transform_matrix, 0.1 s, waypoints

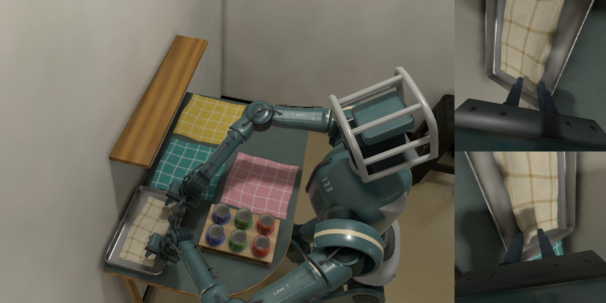R 601 37 801, 50 0 -87, 87 2 50, 30. L 595 239 803, 50 1 -86, -86 -1 -50, 30. Base. Camera 243 731 2064, 14 -61 -78, -97 -25 2
right matrix: -0.016 0.866 0.499 0.601 1.000 0.019 -0.002 0.037 -0.011 0.499 -0.867 0.801; gripper: 0.030
left matrix: 0.015 -0.863 0.504 0.595 -1.000 -0.014 0.007 0.239 0.001 -0.504 -0.863 0.803; gripper: 0.030
base: 0.000 0.000 0.000

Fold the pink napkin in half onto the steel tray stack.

right matrix: -0.015 0.859 0.512 0.588 1.000 0.017 0.001 0.039 -0.008 0.512 -0.859 0.821
left matrix: 0.014 -0.856 0.517 0.582 -1.000 -0.015 0.004 0.238 0.005 -0.517 -0.856 0.823
base: 0.000 0.001 0.000
